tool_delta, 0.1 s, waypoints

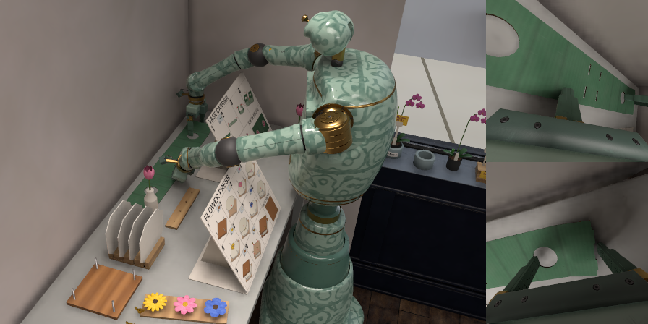R -144 1283 2005, 0 100 -6, 33 5 94, 110. L -203 1286 1678, -35 75 56, 23 -51 83, 0. Base. Camera 1303, 3 59 81, 100 -4 0

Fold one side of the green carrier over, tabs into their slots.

R501482493500500500501 L496496506501499500501 B500500500
